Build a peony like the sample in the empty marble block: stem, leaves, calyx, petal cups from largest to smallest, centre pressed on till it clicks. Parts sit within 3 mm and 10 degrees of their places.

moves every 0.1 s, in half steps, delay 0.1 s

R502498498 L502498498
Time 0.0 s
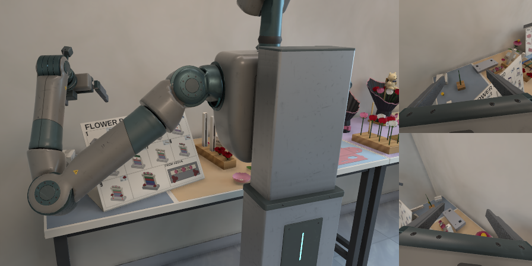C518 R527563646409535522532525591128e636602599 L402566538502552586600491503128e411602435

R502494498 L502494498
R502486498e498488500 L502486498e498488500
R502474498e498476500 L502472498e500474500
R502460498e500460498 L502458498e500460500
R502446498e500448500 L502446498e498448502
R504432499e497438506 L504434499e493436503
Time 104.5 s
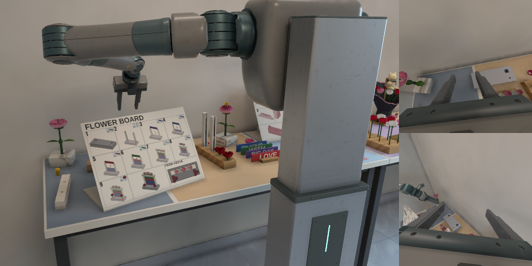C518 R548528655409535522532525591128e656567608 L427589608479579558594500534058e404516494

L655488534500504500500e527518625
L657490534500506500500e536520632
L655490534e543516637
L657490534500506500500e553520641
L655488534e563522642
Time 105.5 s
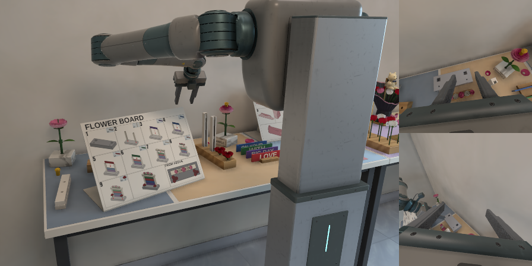C518 R548528655409535523532525591128e656567608 L487585622482579559596500529058e423524546

L655490534e615516617
L655490534e620514610
L653492534500504498500e627510601
L653494534500506498500
L650502536
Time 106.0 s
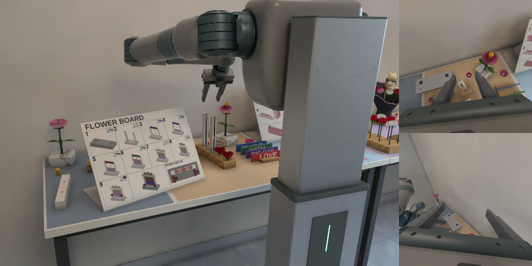C518 R548528655409535523532525591128e656567608 L517584629484579559597500526058e446526569

L650512540502506500500
L643530545502506500500e635524560
L639546548502506500500
L626566552502506500500
L611582556500508498500
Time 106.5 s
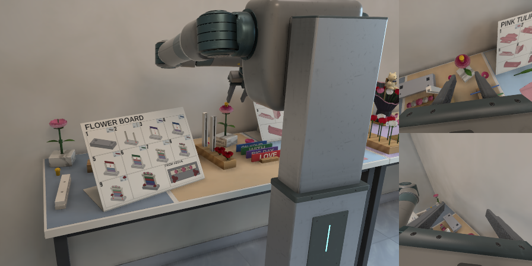C518 R548528655409535523532525591128e656567608 L546588638486579560597501523058e472530583

L591602557
L570616559502508498500
L550628558
L533632555502508500500e557568486
L517626549e547560484
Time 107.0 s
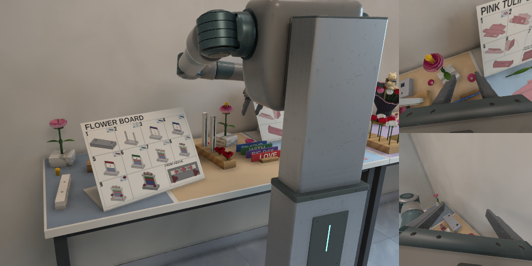C518 R548528655409535522532525591128e656567608 L565607650488579560598501519058e492542586

L506612541e537552483
L500588530502504498500e526542486
L495562520
L495536509
hold
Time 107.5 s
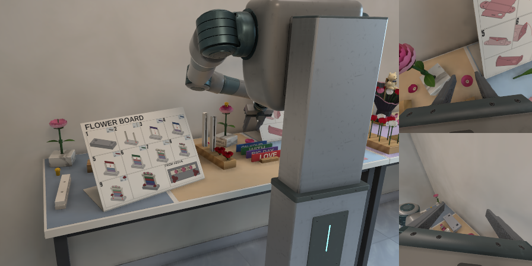C518 R548528655409535522532525591128e656567608 L568628658490579561599501516058e500551583

hold
hold
L496498499
hold
hold
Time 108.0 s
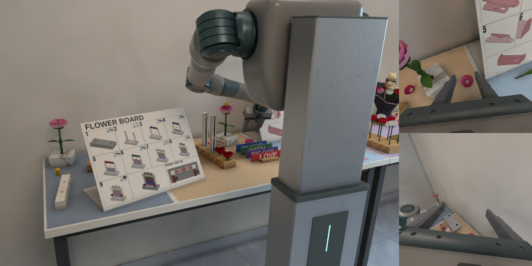C518 R548528655409535522532525591128e656567608 L567631659490579561599500516058e500553583

hold
hold
L494498497
hold
hold
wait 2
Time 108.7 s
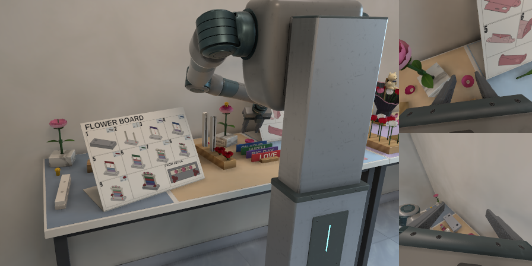C518 R548528655409535522532525591128e656567608 L567631659490579561599500516058e499553583

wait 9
L502512500
L504528503
L504546503
L504554503
L502550500
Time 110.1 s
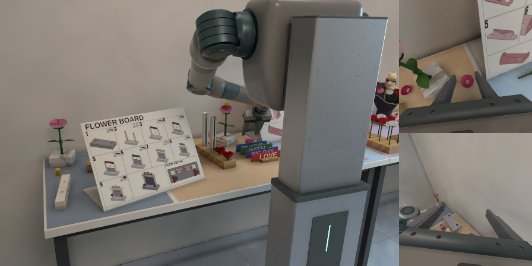C518 R548528655409535522532525591128e656567608 L567636659490579561599500516058e501555582

L500540500500500500497
L500526498
L500516498500500500497
hold
L500502498500500500497
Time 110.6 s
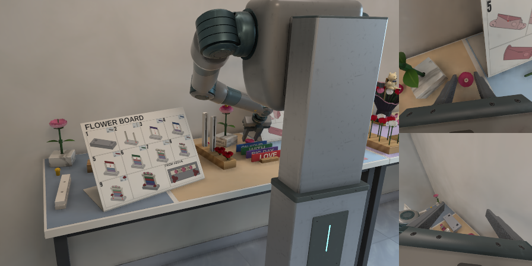C518 R548528655409535522532525591128e656567608 L567643660490579561599500516052e504559580

hold
L500498498500500500497
hold
L498498498500500500497
hold
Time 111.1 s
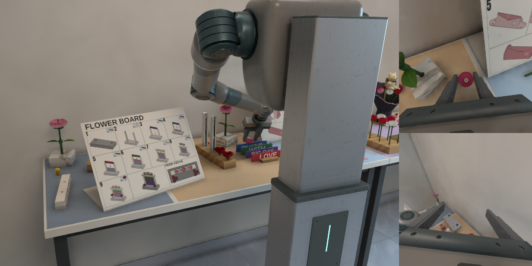C518 R548528655409535522532525591128e656567608 L568643660490579561599500516047e505559580

hold
L498498498500500500497
hold
L499484496
L499460496
L499426490
L503396480e470446524
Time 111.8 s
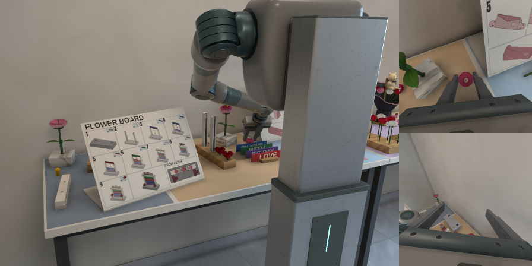C518 R548528655409535522532525591128e656567608 L568641660490579561599500516045e504558580

L505374468500498500500e464436525
L504360458500496500500e468428528
L505354454
L503352452500494500500
L495354449
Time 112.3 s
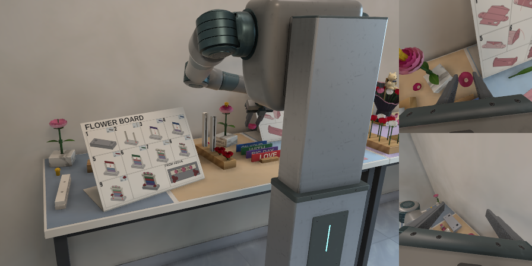C518 R548528655409535522532525591128e656567608 L569618654490579561599500517045e497547585

L484356445500494500500
L460364442500494500500
L432378440500494500500
L406402440500494502500e406446491
L381430443500494502500e388458478
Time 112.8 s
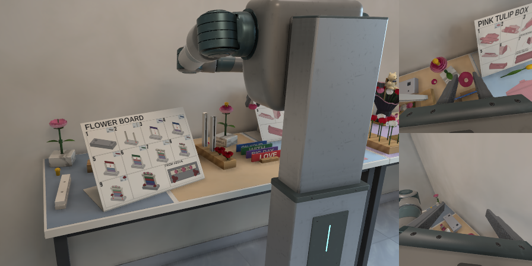C518 R548528655409535522532525591128e656567608 L564591644488579561598499520045e489534587

L366456447500494502500e378468466
L356478449498494500500e369480453
L351492453498494500500
L349500454498494500500
L349504456500494502500
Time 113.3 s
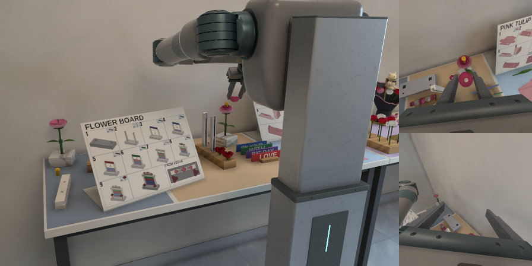C518 R548528655409535522532525591128e656567608 L539582634486579560597500523045e465528581

L349506456500494502500e373494415
L351506456e372488405
L351506456500496500500e377486396
L351506455500494500500e379488386
L351506455e388488379
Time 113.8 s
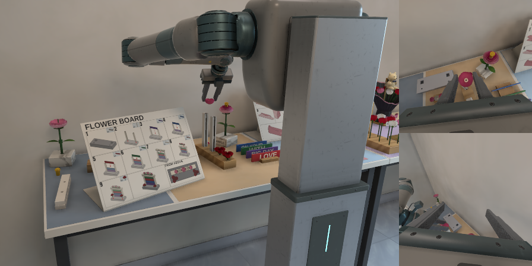C518 R548528655409535522532525591128e656567608 L510583626484579560596500526045e439526563

L351506455498494500500e395486372
L351504456e404486365
L353504457500496500500e415484363
L353504457500496500500e423480360
L351506456500494502500e433480361
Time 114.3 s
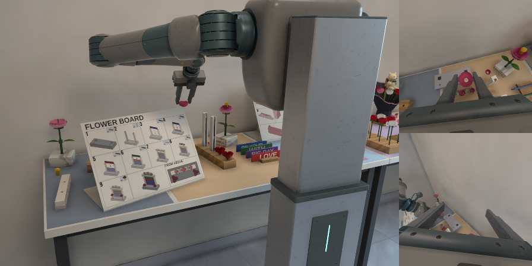C518 R548528655409535522532525591128e656567608 L481585618482579559596500529045e418523538

L351504456e441478358
L353504457500494500500e451480360
L353504457e461478363
L353504457500496500500e470478370
L353504457500496500500e479478380
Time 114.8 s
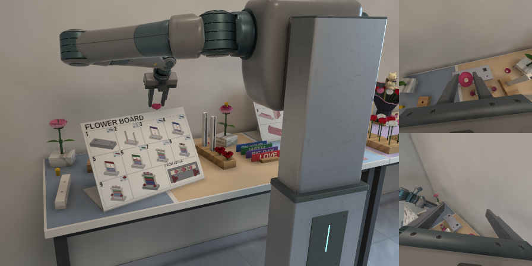C518 R548528655409535522532525591128e656567608 L451586610480579558595500532045e407519510

L353504457500496500500e486482387
L353504457502496500500e491480394
L353504457502494502500
L353504457
L355502457500494500500
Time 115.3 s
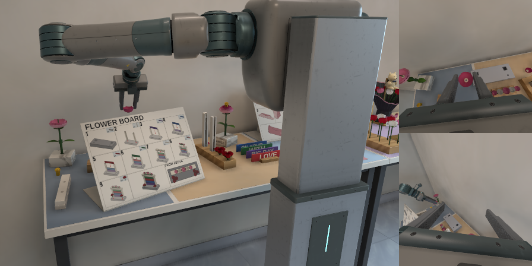C518 R548528655409535522532525591128e656567608 L422588602479579558594500535045e404515486

L355502457
L355502457500496500500
L353504457500496502500
L355504457502494502500
L355504457
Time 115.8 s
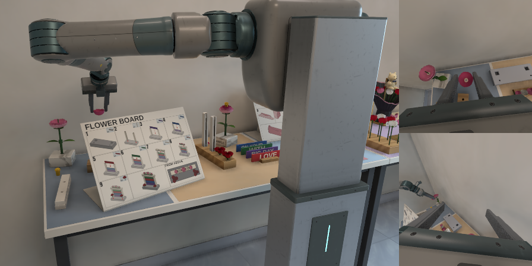C518 R548528655409535522532525591128e656567608 L393589594477579557593500537045e404513473

L364502460
L378500464500496500500
L401500472
L426498477500496502500
L454498485
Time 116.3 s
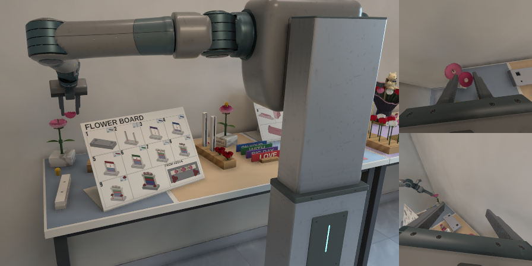C518 R547528655409535522532524591128e656567608 L366590587476579557592500540045e405513469

hold
hold
hold
hold
hold
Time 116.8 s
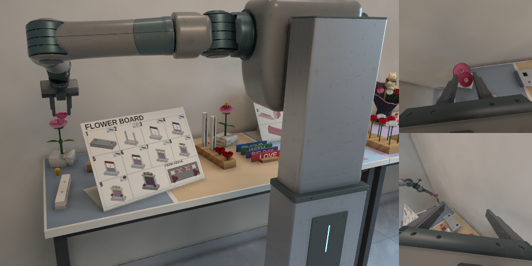C518 R548528655409535522532525591128e656567608 L360590585474579556591500541045e405513469

hold
hold
L506496499
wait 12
L490498513e494494525
L476498529e496500544
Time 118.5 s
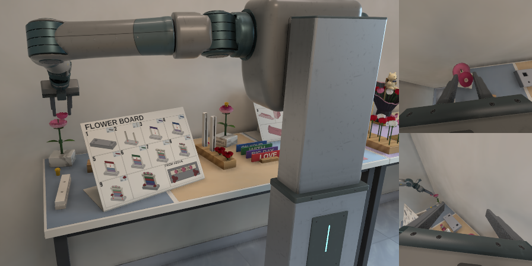C518 R548528655409535522532525591128e656567608 L361590585474579556591501541045e405513469

L464500541e494504560
L461500545
L466500538500500500500
L476498527
L486502514
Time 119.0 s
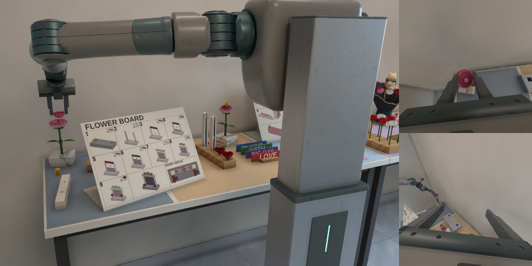C518 R547528655409535523532525591128e656567608 L354591592475579556591500541045e404514478

L495506505
L500516500
L502524500
L504532499
L505534497
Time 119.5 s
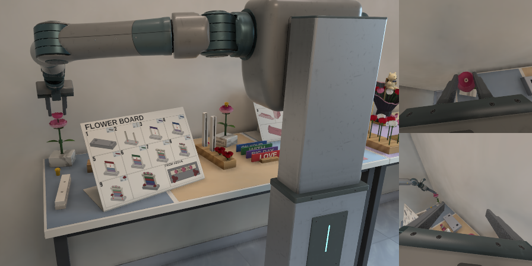C518 R548528655409535522532524591128e656567608 L352593594475579556591500541045e404515481

L505524497
L505512497
hold
hold
hold
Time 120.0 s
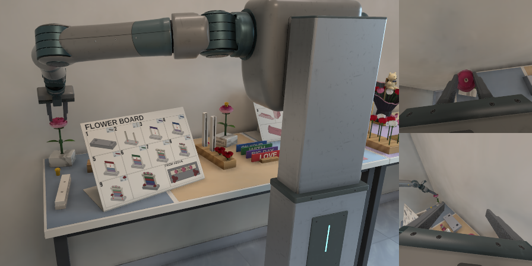C518 R548528655409535522532525591128e656567608 L353598594475579556591500541045e404516482

L502496498500500500518
hold
L502496498
hold
L505494497
